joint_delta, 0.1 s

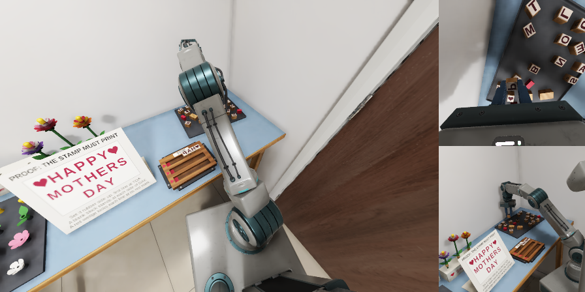R joints -19 43 -27 62 19 79 45, 683 54 78, 0 1 -100, -77 -63 0, 23. Torso joints 325. Camera -4 129 530, 59 -18 -79, -28 -96 0

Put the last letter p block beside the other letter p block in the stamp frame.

R466425525625461444312477
